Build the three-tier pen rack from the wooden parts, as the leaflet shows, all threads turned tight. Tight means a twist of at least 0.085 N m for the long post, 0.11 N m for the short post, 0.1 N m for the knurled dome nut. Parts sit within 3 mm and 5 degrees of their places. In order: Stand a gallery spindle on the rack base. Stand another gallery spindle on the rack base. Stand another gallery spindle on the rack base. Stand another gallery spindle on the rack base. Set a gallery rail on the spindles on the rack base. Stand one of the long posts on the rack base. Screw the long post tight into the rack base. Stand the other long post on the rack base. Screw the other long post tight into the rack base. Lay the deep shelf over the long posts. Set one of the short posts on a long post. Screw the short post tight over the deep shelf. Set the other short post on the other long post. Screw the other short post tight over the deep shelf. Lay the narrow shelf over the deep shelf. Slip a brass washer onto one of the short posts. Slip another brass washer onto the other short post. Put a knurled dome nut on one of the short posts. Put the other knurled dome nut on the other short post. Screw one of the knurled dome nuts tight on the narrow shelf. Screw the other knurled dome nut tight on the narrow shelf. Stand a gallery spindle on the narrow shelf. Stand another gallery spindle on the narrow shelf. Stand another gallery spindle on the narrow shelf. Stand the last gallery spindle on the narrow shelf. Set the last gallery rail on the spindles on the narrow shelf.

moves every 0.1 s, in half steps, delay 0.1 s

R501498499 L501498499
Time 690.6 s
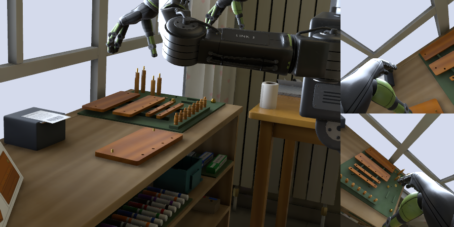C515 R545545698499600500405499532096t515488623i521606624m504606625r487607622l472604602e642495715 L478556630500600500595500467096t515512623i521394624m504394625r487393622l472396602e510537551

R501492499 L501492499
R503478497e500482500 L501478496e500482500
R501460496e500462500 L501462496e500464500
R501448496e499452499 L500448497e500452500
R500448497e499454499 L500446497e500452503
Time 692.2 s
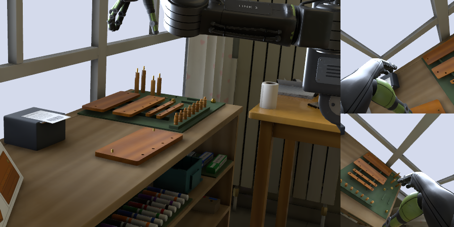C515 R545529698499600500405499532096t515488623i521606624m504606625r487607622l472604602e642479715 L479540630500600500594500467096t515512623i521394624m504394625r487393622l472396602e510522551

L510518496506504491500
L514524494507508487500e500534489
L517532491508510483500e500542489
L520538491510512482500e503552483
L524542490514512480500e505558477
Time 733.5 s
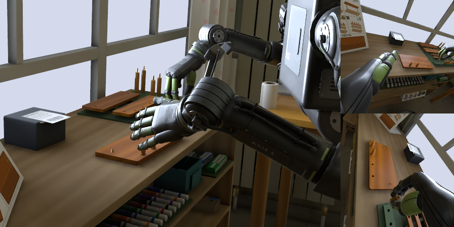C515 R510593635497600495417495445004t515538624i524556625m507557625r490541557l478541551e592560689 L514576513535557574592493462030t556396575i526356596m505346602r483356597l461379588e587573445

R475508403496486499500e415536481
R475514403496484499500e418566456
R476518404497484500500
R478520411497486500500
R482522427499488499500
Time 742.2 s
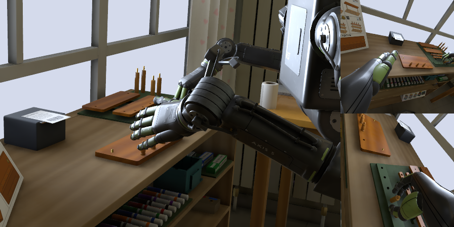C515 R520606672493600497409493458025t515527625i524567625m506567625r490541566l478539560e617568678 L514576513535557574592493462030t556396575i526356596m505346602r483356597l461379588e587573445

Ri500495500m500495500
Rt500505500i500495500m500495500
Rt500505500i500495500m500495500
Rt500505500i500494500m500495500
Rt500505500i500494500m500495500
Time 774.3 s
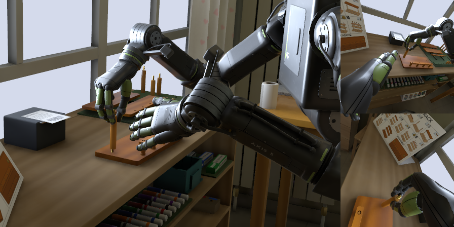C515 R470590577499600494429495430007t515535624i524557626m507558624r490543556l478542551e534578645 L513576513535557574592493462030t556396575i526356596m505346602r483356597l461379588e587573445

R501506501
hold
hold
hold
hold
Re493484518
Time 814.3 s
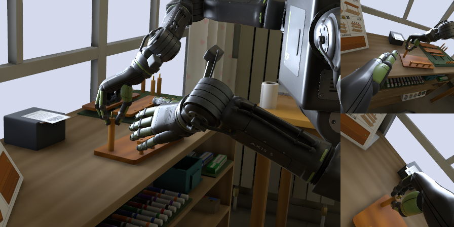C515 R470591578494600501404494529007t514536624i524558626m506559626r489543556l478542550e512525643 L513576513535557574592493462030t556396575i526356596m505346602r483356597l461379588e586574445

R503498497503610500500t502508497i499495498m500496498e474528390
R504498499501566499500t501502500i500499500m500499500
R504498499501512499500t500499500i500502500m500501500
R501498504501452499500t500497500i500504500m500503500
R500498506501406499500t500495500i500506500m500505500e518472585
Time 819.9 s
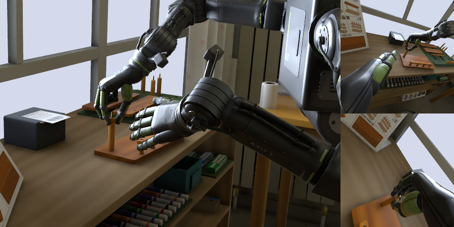C515 R470591579494600499400494495007t514536624i524558626m506557625r489543556l478542551e516526653 L513576513535557574592493462030t556396575i526356596m505346602r483356597l461379588e586574445

R503500494501620501500e456524384
R503500494501620501500
R504498496503592500500t502506498i499496499m500498499
R504498499503546500500t501500500i500500501m500499500
R503498503503490500500t500498500i500502500m500502500
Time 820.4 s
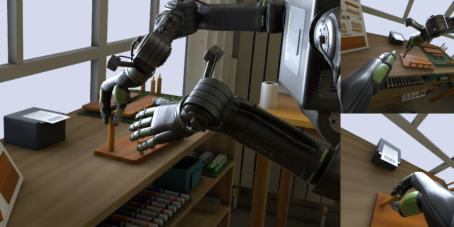C515 R470592578495600504431494572008t514535624i524559627m506557625r489543556l478542551e509532631 L513576513535557574592493462030t556396575i526356596m505346602r483356597l461379588e587574445

R501498504501436499500t500496500i500504499m500504500e510478555
R500500506500404497500t500491500i500510499m500509500r500499502l500499501
R500500506499396499500t501491500i500508499m500509500r500500504l501497503e529472596
R500500506500394500500t501495500i500504500m500506500r500499504l501498505
R499498504500392500500t501499500m500502500r501497504
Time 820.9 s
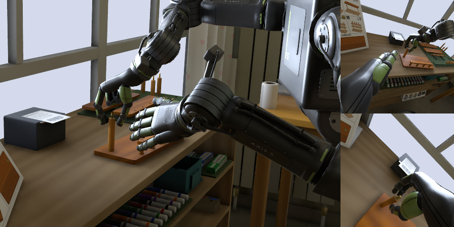C515 R469592578494600501400494502027t515526624i524568626m506567625r490542559l478539554e515527651 L513576513535557574592493462030t556396575i526356596m505346602r483356597l461379588e587574445

R499496504499400499500t500501500r501498504e537480570 Le501498501
R499496504499414499500t500501500r500499504l500501503
R499498504499424499500r500501503e516460521
R499498504497432500500r500500502l500500503
R497494503497442500500r500500502
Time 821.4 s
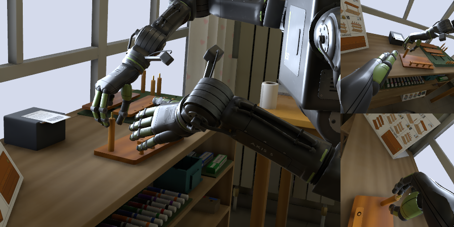C515 R469592579496600496432495427025t515527624i524567626m506567625r490541565l478540559e521519661 L513576513535557574592493462030t556396575i526356596m505346602r483356597l461379588e586574445

R497496503499450501500
R497498503500452500500
R499498501500448500500e499560504 Le501500501
R500498500499438499500e497588497
R501500501499430499500e494590483
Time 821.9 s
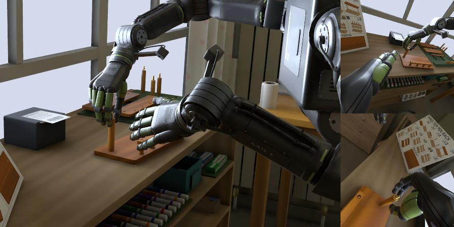C515 R468591579498600495470495405025t515527624i524567626m506567625r490541566l478539559e521529662 L513576513535557574592493462030t556396575i526356596m505346602r483356597l461379588e587574445

R503498500497436500500e488572469
R503496500499462501500
hold
hold
hold
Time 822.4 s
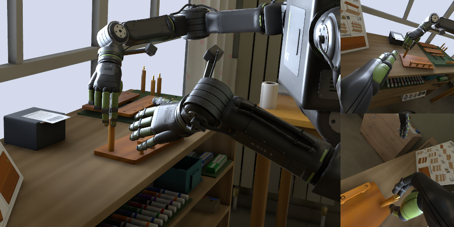C515 R469591579500600494499494400025t515527624i524567626m506567625r490541566l478539559e519538658 L514576513535557574592493462030t556396575i526356596m505346602r483356597l461379588e587574445

R503500503
Rt500505500i500493500m501495500
hold
Rt500505500i500493500m500495500
Rt500504500i499493500m500494500
Rt500504500i499498499m500495500
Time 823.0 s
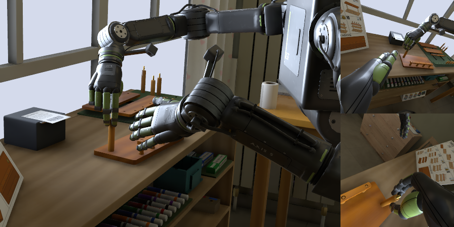C515 R469591579500600494499494400013t515532624i524560626m506561626r490541566l478539559e520538658 L513576513535557574592493462030t556396575i526356596m505346602r483356597l461379588e587574445

Rt500504500m500494500
Rt500502500m500499500
Rt500503499i499493499m500498499
Rt500507497i499490498m500496497r500500497l501500498
Ri499491498
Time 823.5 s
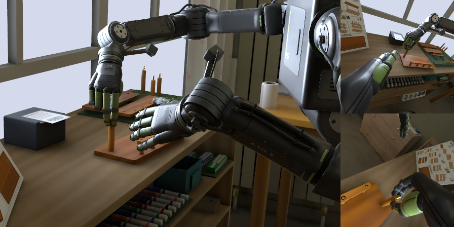C515 R469591579500600494499494400010t515534624i524560626m507558626r490541566l478539559e519538658 L513576513535557574592493462030t556396575i526356596m505346602r483356597l461379588e587574445

R503498503500506500500t501508498r500500497l501500497
R503498503500530500500t501509497r500500497
R504498504501556501500r500500497l501500498e516470532
R504498504501568501500m499496498r500500497l500500498
R506498503500566500500t503509497m499495498r500500497l500500498
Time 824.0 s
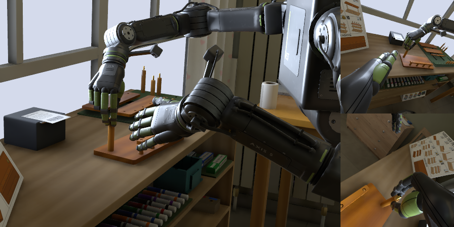C515 R469592579498600495471495404008t514535624i524558626m507558625r490540561l479539556e522533663 L513576513535557574592493462030t556396575i526356596m505346602r483356597l461379588e587574445

R504498501499562501500t503510497i499493498m499494498l500500498e504458510
R506498500499560501500t504510497r500501497l500501498
R506500500500560500500l500501498
R506500500500566500500
R504498499501572501500
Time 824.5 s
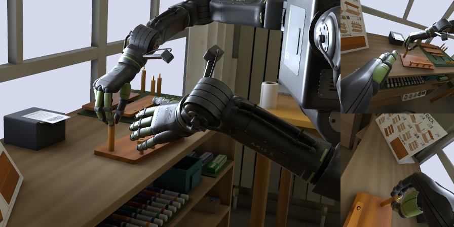C515 R469592579496600496420494440007t514535624i525557626m506557625r490541557l479540552e522528664 L513576513535557574592493462030t556396575i526356596m505346602r483356597l461379588e587574445

R504498499501582501500m500496498r499501499l500501499e476518462
R504498496501596501500
R504498496501606501500e457522416
R504498496501608501500t504510497i497492497r500501499
R504498496501588501500t502506499i498496499m500498499e467514411
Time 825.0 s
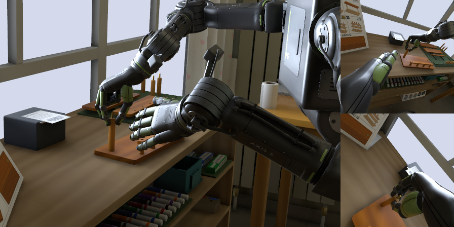C515 R470592578494600500401494513007t514535624i525557626m506557625r490542556l478541551e514534647 L513576513535557574592493462030t556396575i526356596m505346602r483356597l461379588e587574445

R503496497503546500500t500501500i500499500m500499500r500499500
R503496500501494499500t500498500i501502500m500502500r500499500
R501498504501442499500t500496500i501504500m500504500
R500500508500410500500t501492500i501512500m500509500r500500502l500499501
R500498508500398500500t501491500i499509499m500509500r500501504l500499504e540482587
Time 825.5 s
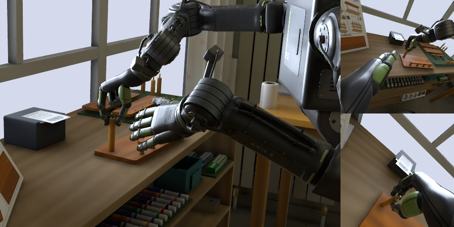C515 R470592578494600501401494515013t514532624i525560626m506560625r490541556l478541551e515533651 L513576513535557574592493462030t556396575i526356596m505346602r483356597l461379588e587574445

R500498506499398499500t501496500i499505499m500506500r500499505l500499503
R500498503499408499500l501499505e529468551
R500498503499418499500t500502500i499499500r500500502
R500496503499428499500r500500502l500500503e510466515 Le497500500
R500496503497438500500r500500502l500500502
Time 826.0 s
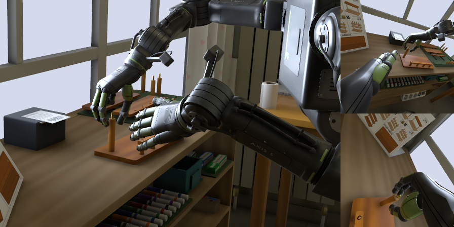C515 R470592579496600497423495436025t515527624i524567625m506567625r490541562l479540557e522525663 L513576513535557574592493462030t556396575i526356596m505346602r483356597l461379588e587574445

R499496504499444501500r500500502l500500502
R497498503500444500500r500500502
R497498500499440499500r500500502e497546494
R500498500499434499500l501499501e496574487
R503498500499432499500t500502500i500497500m501497500r500499501e491582472
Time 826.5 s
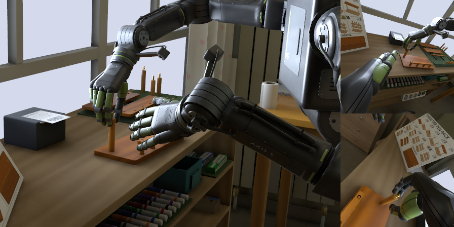C515 R469592579499600495473495404025t515527624i524567625m506567625r490541565l478539559e521533662 L513576513535557574592493462030t556396575i526356596m505346602r483356597l461379588e586574445

R503496500497452500500t500504500i500495500m501496500
Ri500495500m500496500r500500501
Rt500503500i500495500m500496500
Rt500503500i500499500m500496500
Rt500503500m500496500
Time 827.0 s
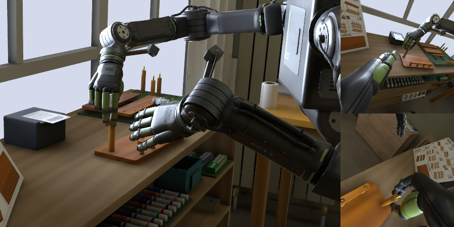C515 R469591579500600493494493400016t515531624i524562626m506562625r490540566l479539560e520539659 L513576513535557574592493462030t556396575i526356596m505346602r483356597l461379588e587574445

Rt500503500i500501499m500495500
Rt500503500m500498500
Rt500503500m500501500
Rt500503500
Rt500504500i500501500
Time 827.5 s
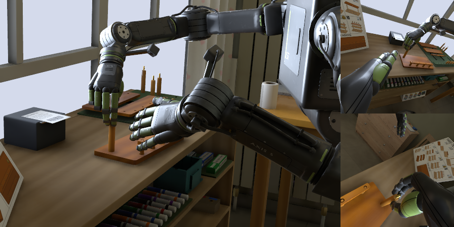C515 R469591579500600494493494400011t515536624i524564625m506560625r490540566l479539560e520539659 L513576513535557574592493462030t556396575i526356596m505346602r483356597l461379588e587574445

Rt500502500
Rt500502499i499498500m500497499r500500499l500500499
Rt501504498m500496498r500500497l500500498
Rm500496499l501500497
Rt501505498i500497499r500500497
Rt501506498r500500497l501500497
Rr500500497
Rm499497498r500500497l500500497
Rt501507498i499497499r500500497 L501498501
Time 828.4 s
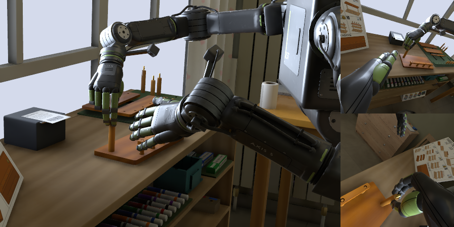C515 R469592579500600494493494400009t515537623i524563625m507559625r490540561l479539555e520539659 L513576513535557574592493462030t556396575i526356596m505346602r483356597l461379588e587574445

R504498501501522501500l500501498 L492504509496508504500
R503498503501552501500r500501498l500501498e516470532 L479512516489520509500
R504498504501568501500t501507498r500501498 L471516521485528513500
R506498503500568500500t501507498i499496499l500501499 L463522529483534517500e417512525
R506500500500566500500t501507498i499494499m500498500r499501499l500501499e510496513 L456528533480540523500e408516539
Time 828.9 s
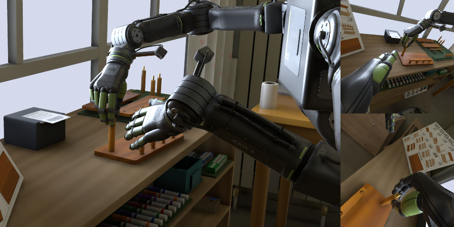C515 R469592579497600496458495410007t515539623i524564625m506557624r490541558l479540552e523532664 L509579516541565563585496448030t556396575i526356596m505346602r483356597l461379588e573575447

R506500500500566500500r499501499 L454530536478544526500
R506500500499570501500t502508498l500501499 L449534540480548531500
R504500499499576501500i499494498r500501499l500501499 L447538543482554536500
R504498499500584500500m500497499r500502499 L441542546485558541500
R503498497501592501500 L435548549488564547500
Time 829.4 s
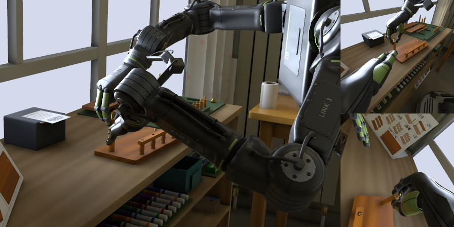C515 R470592579495600497412494453006t514539624i524563625m506557624r490542556l478542551e522536662 L495590525542586530554503416030t556396575i526356596m505346602r483356597l461379588e547576462

R503498494501598501500 L437554553493568552500
R503498494501600501500t503509497e458522408 L443556556501572554500
R504498496501582501500t503505499i499497500m500499500 L454558558508566549500
R503498497501544501500t501500500i501500500m500501500 L468558561510556541500
R500498500501492496500t502497500i500502500m500504500 L485550558509540531500
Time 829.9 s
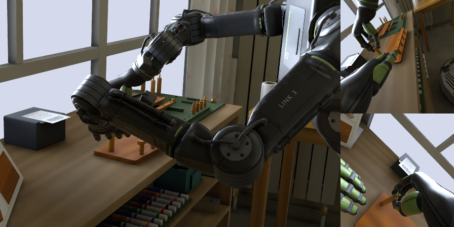C515 R470592578493600501405493530005t511539623i524563625m506555624r490543556l478542551e514542645 L478606539512598513491514401030t556396574i526356596m505346602r483356597l461379588e532576480

R497498503501434490500t502495500i500504499m500506500 L502534549
R497498506500400489500t502490500i500507500m500509501r500499502l500499501e532472579 L510518532501504504500
R497498506500396492500t503490500i500504500r500498503l500499504 L509506517
R497496503499404496500t502493501i500500501m501505501r500498507l500499503e526468554
R497496500499438499500r500499504l501498505
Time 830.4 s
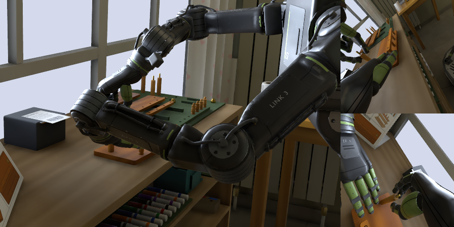C515 R470592578500600501407500464023t514528624i524569625m506565625r490542558l478541553e521536660 L477613548504599515477515404030t556396574i526356596m505346602r483356597l461379588e532578485

R499496501l500500503
R501498501500496500500r500500502l500501503
R503498500l500500502
Rr500500502l501500502
Rr500500502
Rr500500502l501500501
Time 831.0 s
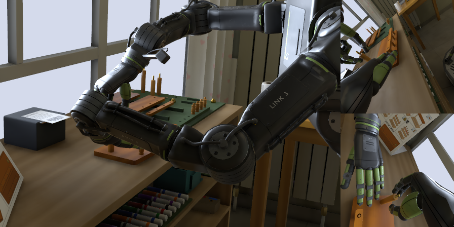C515 R469591579500600500415500447025t515527625i524567626m507566625r490541564l479540558e521534661 L477613548504599515477516404030t556396574i526356596m505346602r483356597l461379588e532578485

R503498497l500499501 L504496499
Rr500499501
Rr500499501
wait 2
R501500499 L499510504501500501500
R500500497 L497522506
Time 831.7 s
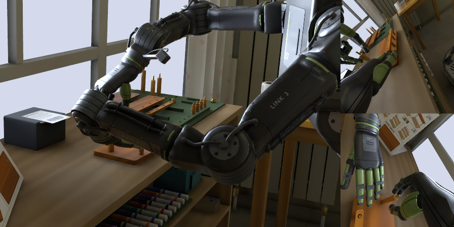C515 R469592578500600500415500447025t515527625i524567626m507566625r490540566l478539559e521535661 L477613548504599515477516404030t556396574i526356596m505346602r483356597l461379588e532578485

R500498497 L499530504
L501532501
L503532500
L503530500m500499499
L503526500i500501501
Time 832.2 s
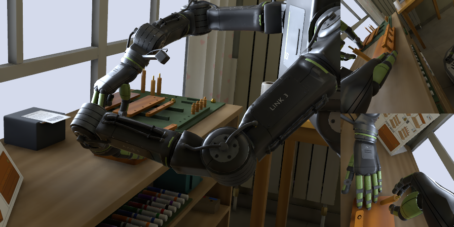C515 R469592578500600500415500447025t515527625i524567626m507566625r490540566l478539559e521535661 L477620549504598517477518404032t556396574i527355595m505343598r483354595l461379588e533580487

Rt500506500i500494500m500495500 Lm499503504r499503504
Li500504504m499505506
Rt500506500i500493500m500495500 Lr499504506
Rt500505500i500493500m500495500 Lm499506507r499502504
Rt500505500i500495500m500495500 Li500506507m499507508r499504505
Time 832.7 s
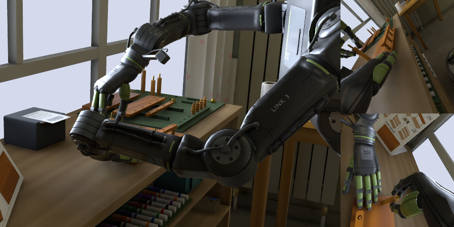C515 R469592578500600500415500447013t515533625i524561626m507561625r490540566l478539559e521535661 L477621549504598520477521405033t556396574i527354593m505342596r483352594l461379588e533581487

Rt500505500i500499499m500495500 Li500506508m498507508r499505506
Rt500500499m500495500 Li500506508m498508508r499507508
Rt500503499i499495499m500499500 Li500504505m498507508r499508508
Rt501513496i498489497m499495497r500500499l501500499 Li500505506m498507508r499504504
Rt502521493i497485496m499492495r500500497l501500497 Lm499508509r499503503
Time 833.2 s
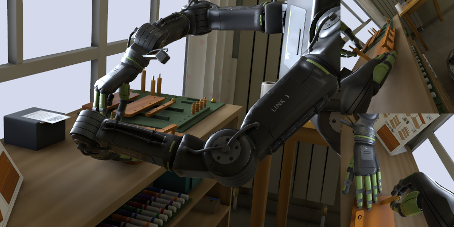C515 R469591578500600500415500447009t515534625i525560626m507557626r490540566l478539559e521535661 L477621550504598521477522405031t556396574i527356596m504345599r482355598l461379588e533581488

Rt502521492m499491495 Lr499503502
Rm500493496r500500497 Lm499508509r499503502
Ri497486495r500500497l501501498 Li500504504m499509510r499503502
Rt503520492i496485494l501501498 Lr499503501
Rr500500497l501501498 L504518496
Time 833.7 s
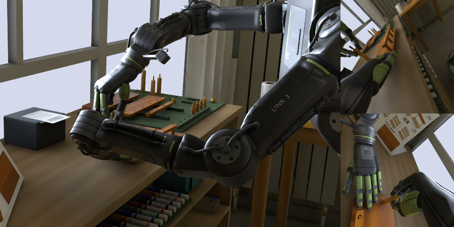C515 R469592578500600500415500447005t515537624i525559627m506554624r490540562l479540556e521535661 L477621550504598522477522405031t556396574i527356597m504345600r482355598l461379588e533581488

Rr500500497l500500498 Li500504505m499509510r500503501
Lm499510511r500504502
R500498500t502519493m500496498r500501497l500500498
Li500504504m499511512r500503502
Li500503504m499512513r500502503
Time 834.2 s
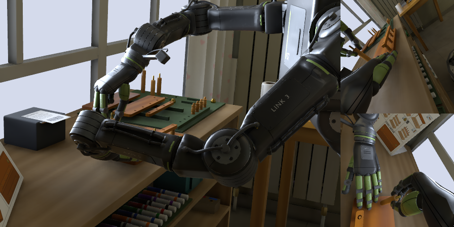C515 R469592578500600500415500447005t515536624i524559627m506554624r490540557l479540552e521535661 L477621550504598521477522405031t556396574i527356596m504344599r482356596l461379588e533581488

Rr499501499l500501499 Lr501502503
Li500504505m499513514
R500498500500502500500 Li499507507r501503504
R500498500500514500500m500496499r500502499l500501499 Li499508508
R501498499500530500500 Li499507506m499512512r501503504
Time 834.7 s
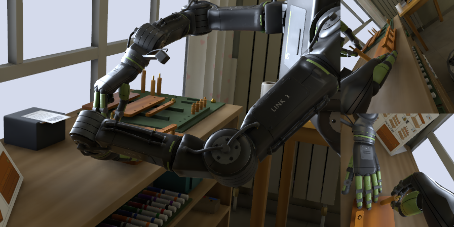C515 R469592578500600500413500451005t514536624i524559626m506554624r490542556l478541551e521535660 L477620550504598522477522405030t556396574i527357597m504345600r482356597l461379588e533581488

R501498499500536500500 Li500504503r501502503
R501500499500538500500 Li500504503m499512512r501502503
R501500499500538500500t505522491i497484494m499494497e489502480 Li500505504m499514513r501503504
R501500499500538500500t506520493i498486495m499495498
R501500499500538500500t507522492m499493497 Li499504505m499514514r501503504l499498497
